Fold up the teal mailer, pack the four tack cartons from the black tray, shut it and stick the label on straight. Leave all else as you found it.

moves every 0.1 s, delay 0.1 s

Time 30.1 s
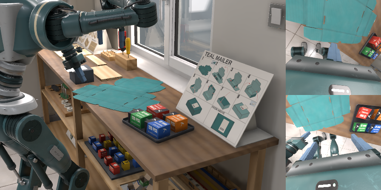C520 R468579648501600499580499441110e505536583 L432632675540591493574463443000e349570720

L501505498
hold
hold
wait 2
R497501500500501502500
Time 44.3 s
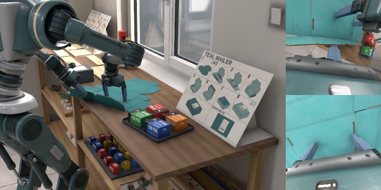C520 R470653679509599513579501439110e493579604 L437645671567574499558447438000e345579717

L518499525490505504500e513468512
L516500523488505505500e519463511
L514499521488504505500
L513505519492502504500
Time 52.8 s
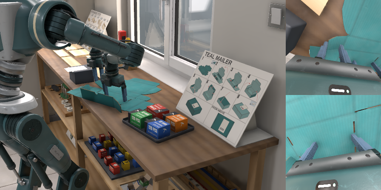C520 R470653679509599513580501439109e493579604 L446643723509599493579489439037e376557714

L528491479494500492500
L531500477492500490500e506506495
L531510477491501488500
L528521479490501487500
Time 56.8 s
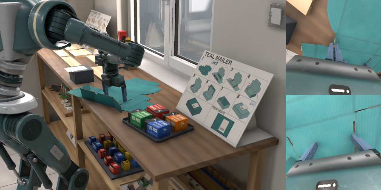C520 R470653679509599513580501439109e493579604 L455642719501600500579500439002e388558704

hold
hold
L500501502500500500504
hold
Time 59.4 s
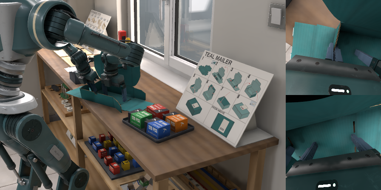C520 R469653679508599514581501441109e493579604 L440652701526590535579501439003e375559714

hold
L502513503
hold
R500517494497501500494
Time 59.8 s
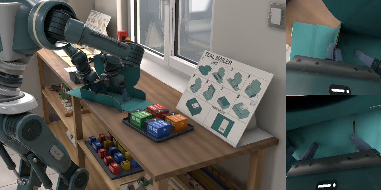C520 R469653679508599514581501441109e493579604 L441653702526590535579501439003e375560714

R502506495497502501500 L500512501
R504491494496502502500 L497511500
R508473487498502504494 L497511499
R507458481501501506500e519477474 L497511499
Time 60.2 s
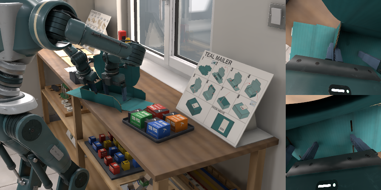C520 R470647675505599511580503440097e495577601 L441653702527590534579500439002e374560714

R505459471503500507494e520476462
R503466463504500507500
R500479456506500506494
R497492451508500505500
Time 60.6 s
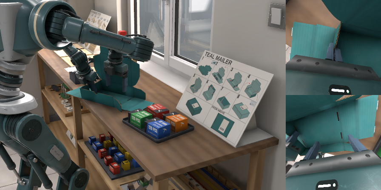C520 R471632656495598520579516441085e502568580 L441653702527590534579500439002e374560714

R495501449508500504494
R494506450508500503500
R494516458508500502494
R497525468507500500500
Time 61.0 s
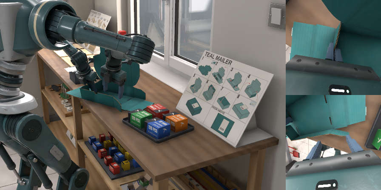C520 R468635638492595532578526443073e499561554 L441653702527590534579500439002e374560714

R502535482505500499494
R506539496503500499500
R515528509502500499494
R524514517
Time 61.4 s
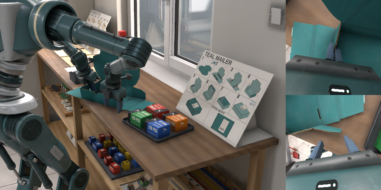C520 R471649635494593537578528444061e497564551 L441653702527590534579500439002e374560714

R526506522500500500494e505502516
R524502526499500501500
R517501530498499504494
R509502534497499508500
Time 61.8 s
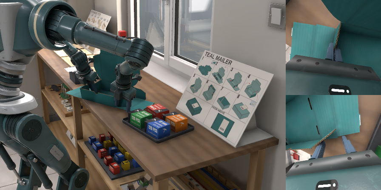C520 R481651645491593536578529445049e499566559 L440653702526590535580501440003e374560714

R499501535496498512494
R487501534497497513500 L499510496498502500504
R474502531501498512494
R461502530505499512500 L503510491
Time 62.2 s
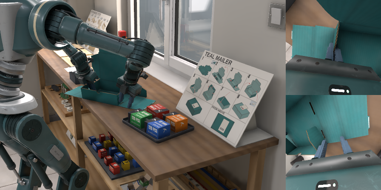C520 R477650659474591532574540446038e500571572 L440653703525590535580501440003e374560714

R465503512504500508494
R466504502504500506500
R474502497503500503494
R483503497
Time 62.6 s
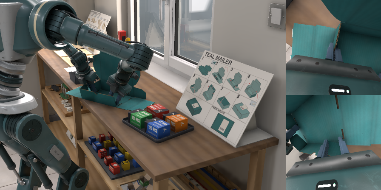C520 R464650661468587536571548448025e499574574 L440653703526590535579501439003e374560714

R502502502500500501494
R519502505499500500500
R532501504498500497494
R536501498496500495500e504489501
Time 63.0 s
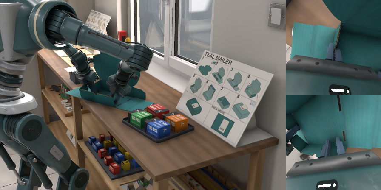C520 R471651663469588535572546448013e499574574 L440653702526590535579501439002e374560714

R534500491497501493496e504488495
R527500487499501492500
R518501488500501494497
R511501493500501497500
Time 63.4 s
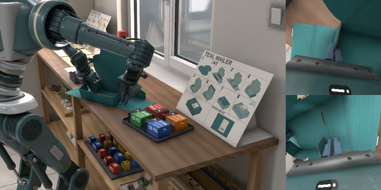C520 R482650657478592533575537446000e501569571 L440653702526590535579501439002e374560714

hold
R501501500
hold
hold
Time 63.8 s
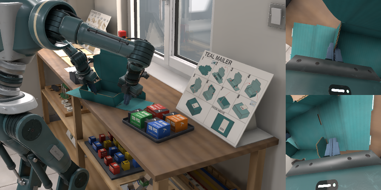C520 R484651657479592533575537445000e501569570 L440653702526590535579501439002e374560714

hold
hold
R501501501
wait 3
R513499504501500502500
R527498508502499504500
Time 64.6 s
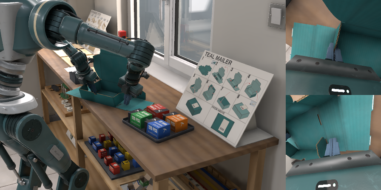C520 R486650657478592534575538445000e501569570 L440653702526590535579501439002e374560714

R539496511504499505500
R545495513505499507500
R546495519506499507500
R542497526506499506500
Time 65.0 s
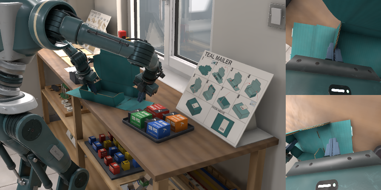C520 R507647664469586541571550451000e500571575 L440653702526590535579501439002e374560714

R527499532506500504500
R510501533507501502500
R491501522507501501500
R478501507507501500500
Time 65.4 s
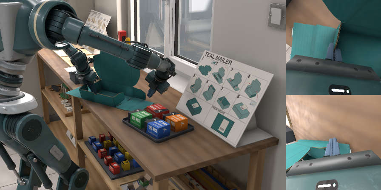C520 R509647675466580550569557456000e498576584 L440653702526590535579501439002e374560714

R475501492508502498500e502497468
R475501482509503496500e503493461
R472501483506503494500e503490467
R468502490502503492500
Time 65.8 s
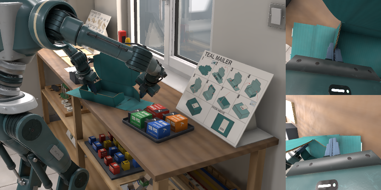C520 R498647670473576559571557459000e499574570 L440653702526590535579501439002e374560714

R466501501497502491500
R468500510492502490500
R473500519493503490500
R479500526497503490500
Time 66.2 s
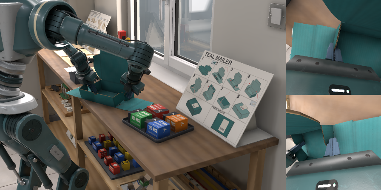C520 R483647675489584553578541452000e500572575 L440653702526590535579501439002e374560714

R488500530502503490500
R496500531506504490500
R500501523506503492500
R502500515504502495500
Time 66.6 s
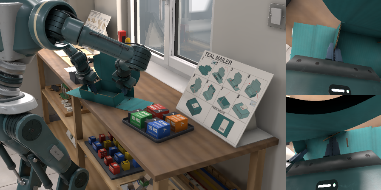C520 R480647685501582558580534451000e497578584 L440653702526590535579501439002e374560714

R503500508
R502500503
R502500494497499503500
R503501486493498506500
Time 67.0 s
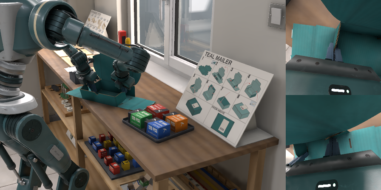C520 R481647686501582557580534450000e497578585 L440653702526590535580500440003e374560714

R506502478489497508500
R510502473486497509500e508481494
R519500471487498507500
R529500471490498504500
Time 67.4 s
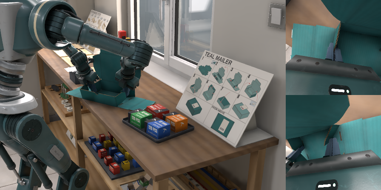C520 R487647673489591541578533447000e500571582 L440653702526590535580500440003e374560714

R533501469492498503500
R534501466492499504500
R533501463492499506500
R531502463492498508500
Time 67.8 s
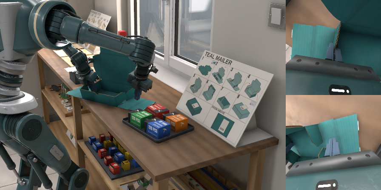C520 R500647659482593531577533445000e501567573 L440653702526590535580500440003e374560714

R526502467493498508500
R522501473494498507500
R515501481496499504500
R509501489498499502500
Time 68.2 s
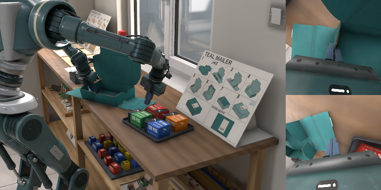C520 R509648646472593523575536444000e501566569 L440653702526590535580500439003e374560714

R504501495
R502501499499500501500
hold
hold
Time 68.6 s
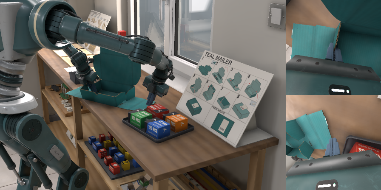C520 R510648645471593522574537444000e501566569 L440653702526590535580500439003e374560714

hold
R502505504501499501500 L498510497496501498490
R505510508502497503500 L498510497495501496500
R506512510502496504500 L498509497494501495500
R505511509502496503500 L498509496495501496500
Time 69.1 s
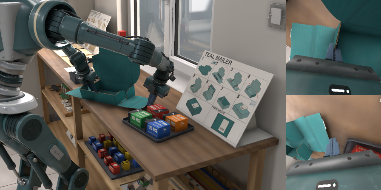C520 R512650648468592523575540447000e501570573 L440653702531590532579495440002e370561716

R500507508501498502500e499503511 L498509496496501498500
R495503507
R493501507
R494500505
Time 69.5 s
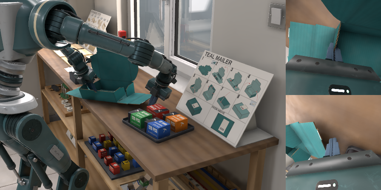C520 R511652651465591523575542450000e501571577 L440653702534589530579490440002e369561716

R495495504501500501500
R497488503
R495483504502500503500 L499510496499502501500
R493481505503500505508 L499510496499502502500
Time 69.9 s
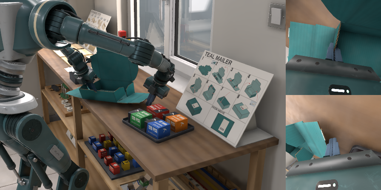C520 R509649652464590525575544450000e501569575 L440653702534589530579490440002e369561716

R492482506503500505500 L499510496500502503500
R491484507503500505518 L499510496500502504500
R491486507502500504500 L499510496500502504500
R490488507501500503513 L498510497501501505500
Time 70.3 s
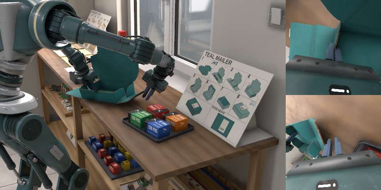C520 R505640655457585529571552453018e501568574 L440653702531590532579494440002e371561716

R490491507501500502500 L498510497501501505500
R491493507501500502504 L498510497501502505500
R493495506 L498510497501502505500
R495497504 L498510497500501504500
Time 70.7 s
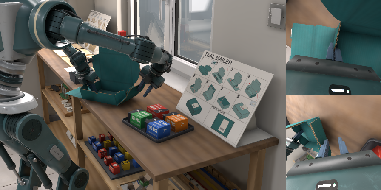C520 R501637658455584530570554454030e502567574 L440653702527590535580500439002e373560714

hold
hold
hold
R493500506499500499509
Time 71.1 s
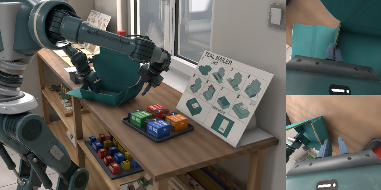C520 R500636658455584530570554454030e502567574 L440653702526590535580500439002e374560714

R485498512498500497514
R479498515498500496500e502495510
R477500516498500496500
R478504515498500496500
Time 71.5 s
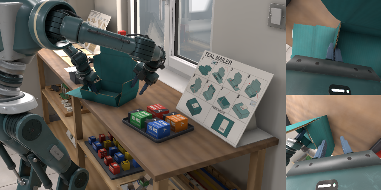C520 R493635663458587528572550452044e502566578 L440653702526590536580501440002e374560714

R479507514498500496500
R482510512497500496500
R483512511496500495500
R485512510496500493500
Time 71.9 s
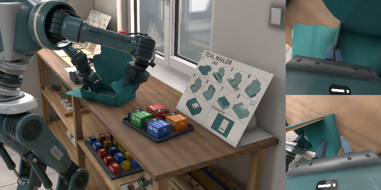C520 R486638668466591524576542449043e502567583 L440653702525590536580501440002e374560714

R484514510495499492500
R486519507492499490500
R492521503490499487497
R495527500489499486500
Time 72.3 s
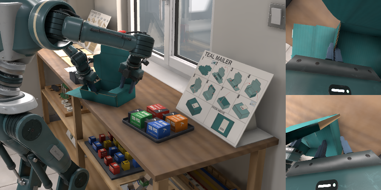C520 R482639671480597516581525447041e501566591 L440653702525590536580501440002e374560714

R497534499489500485500
R498541498489500486500e489510529
R502503503500500502500e500501499 L502503502499500500500
hold
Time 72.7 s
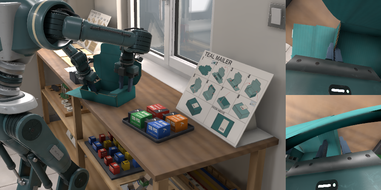C520 R482638671493599507584510446039e501564595 L440653702525590536580501440002e374560714

R502506502
L499503500
hold
hold
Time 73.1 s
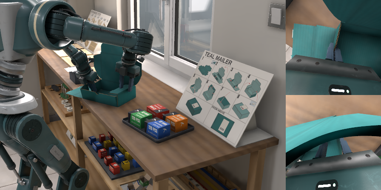C520 R482638673487599511583516446040e501565595 L440653703526590536580501440002e374560714

R501504496498505500500 L500506499
R501504493497510500508 L500508499
R502504491496513499500 L500510499
R503504489495515499519 L500511499
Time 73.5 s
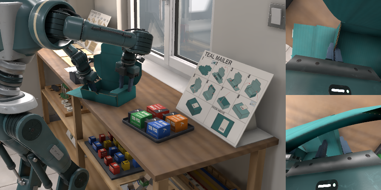C520 R482638671488599510577515438046e501565594 L440653703525590536580501440002e374560714

R503504489494517500500
R502504490494517500515
R502504490494517499500
R501503491495517500514 L500511499
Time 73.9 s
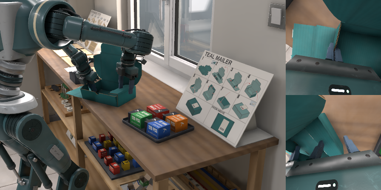C520 R482638667491599506556510418073e501565592 L440653703526590536580501440002e374560714

R499503491495518500500e501498498
R496502492495518500510
R495502491495518500500
R494502493496518500507
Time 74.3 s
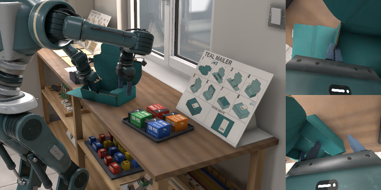C520 R480638664491600503532506406092e502565591 L440653703526590536580501440002e374560714

R495502492496518500500
R494502493496518501507
R494502494496518501500
R493502496497518500504
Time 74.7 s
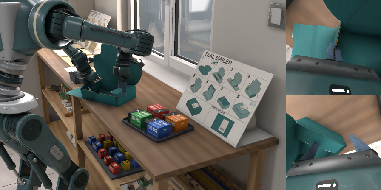C520 R477638661491600502505502400106e502565590 L440653703526590536580501440002e374560714

R493503498498519500500
R492503500499519500500
R492503501499518500500e500500501
R492503501500517500500
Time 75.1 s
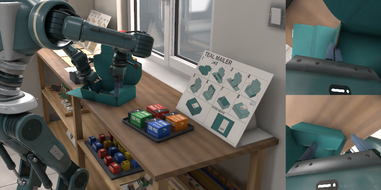C520 R473638661492600504481502402110e501566590 L440653703526590536580501440002e374560714

R493504501502516499500
R494506501505513498500
R498509501510507496500
R501510502512503495500
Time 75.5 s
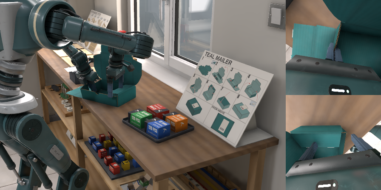C520 R470639662496599512461510409110e501568587 L440653703526590536580501440002e374560714

R503507504508501496500
R504503505504500498485
R504502506
R503501506500500500478
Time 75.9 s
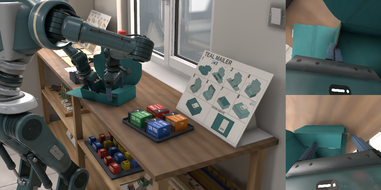C520 R471640664502597524460523411099e501569585 L440653703526590536580501440002e374560714

R502502504
R502501503500500500500
R502501504
R502501503500500500496
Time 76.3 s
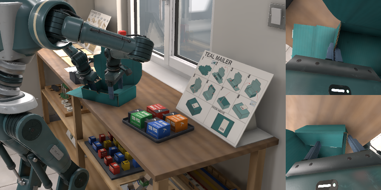C520 R471641665502597524460523411086e501569585 L440653703525590536580501440002e374561714

hold
R501501503
hold
hold
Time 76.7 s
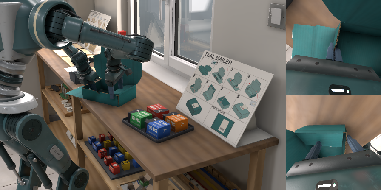C520 R472641665503597523461522411083e501569585 L440653703525590536580501441002e374561714

R501502503499500501500
R501504503496500503497
R501506502493500505500
R501508502492500505500
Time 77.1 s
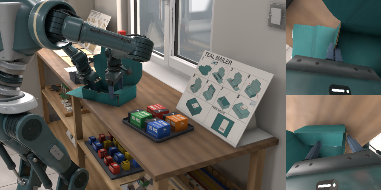C520 R472641665500598519460517410080e501569588 L440653703525590536580501441002e374561714

R501509502492499505500
R501508501492499505500
R502507501494500505500e499498509
R502506501495500504500e499499507
